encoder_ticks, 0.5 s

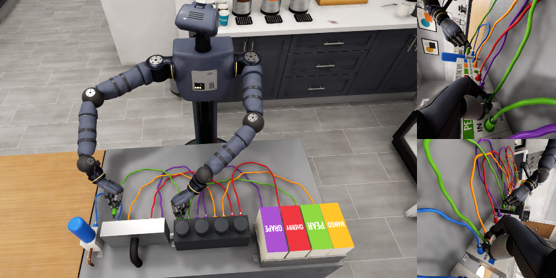R joints 86 62 -104 68 138 -44 -130, 655 -421 956, 68 -10 -73, -5 98 -17, 0, tips 13 42 123, 15 59 127, 7 45 62, -11 44 56, -22 42 51. L joints 79 -1 -101 50 89 -22 -51, 700 -134 921, 61 -4 -79, 0 100 -4, 0, tips 16 -44 123, 16 -61 127, 7 -45 63, -10 -43 55, -22 -42 51. Torso joints 727. Base. Camera 1167 -17 2052, -62 2 -79, 5 100 -2
3030,2757,869,2818,3617,1552,574,0,13,42,123,15,59,127,7,45,62,-11,44,56,-22,42,51,2949,2040,898,2618,3060,1800,1471,0,16,-44,123,16,-61,127,7,-45,63,-10,-43,55,-22,-42,51,727,0,0,2048

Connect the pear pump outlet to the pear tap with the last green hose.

3029,2758,871,2818,3616,1551,573,0,18,60,116,21,32,116,7,45,63,-11,44,56,-22,42,51,2955,2036,885,2620,3036,1807,1512,0,22,-82,98,26,-13,97,7,-45,63,-10,-43,55,-21,-41,51,727,0,0,2048
